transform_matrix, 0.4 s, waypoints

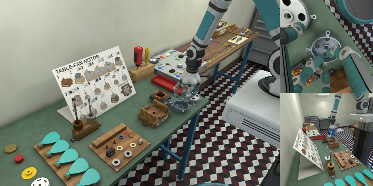R 447 -82 94, 0 0 -100, 9 100 0, 97, tips 0 -71 147, 13 -4 147, 29 40 147, -29 40 147, -13 -4 147. Base. Camera 4 819 761, 54 -62 -57, -74 -68 4
matrix: -0.996 0.088 -0.001 0.447 0.088 0.996 -0.003 -0.082 0.000 -0.004 -1.000 0.094; gripper: 0.097; thumb: 0.000 -0.071 0.147; index: 0.013 -0.004 0.147; middle: 0.029 0.040 0.147; ring: -0.029 0.040 0.147; little: -0.013 -0.004 0.147
base: 0.000 0.000 0.000

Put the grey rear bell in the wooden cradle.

matrix: -1.000 0.007 -0.005 0.462 0.007 1.000 -0.004 -0.054 0.005 -0.005 -1.000 0.041; thumb: 0.000 -0.072 0.147; index: 0.012 -0.004 0.147; middle: 0.028 0.039 0.147; ring: -0.029 0.039 0.147; little: -0.012 -0.004 0.147
